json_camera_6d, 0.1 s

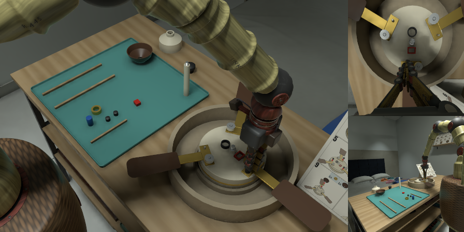R 202 126 917, 0 67 74, 72 -52 46, 0. Base. Camera 868, -1 -67 -74
{"arm": {"position": [0.202, 0.126, 0.917], "rotation": [-0.696, -0.531, 0.484, 0.718, -0.519, 0.464], "gripper": 0.000}, "base": [0.000, 0.000, 0.000]}

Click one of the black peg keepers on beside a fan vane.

{"arm": {"position": [0.202, 0.123, 0.912], "rotation": [-0.695, -0.530, 0.485, 0.719, -0.524, 0.457], "gripper": 0.000}, "base": [0.000, 0.000, 0.000]}
